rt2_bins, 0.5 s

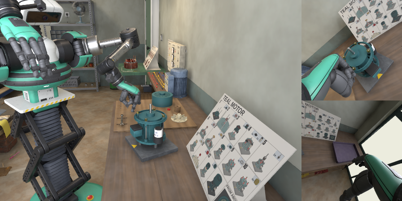R 461 -212 424, 0 0 -100, 100 0 0, 96, tips 15 -12 123, 21 106 124, 4 106 125, -13 107 122, -28 104 102. L 465 165 178, 0 0 -100, -69 -72 0, 0, tips 21 -44 80, 17 -48 124, 6 -44 74, -10 -40 66, -22 -38 59. Base. Camera 1042 -465 539, -56 75 -35, 80 60 0

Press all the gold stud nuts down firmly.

0 128 128 128 128 128 128 0 128 128 128 128 128 128 128 128 128 128 128 128 128 128 128 126 131 129 128 128 128 255 128 128 128 128 128 128 128 128 128 128 128 128 128 128 128 128 128 128
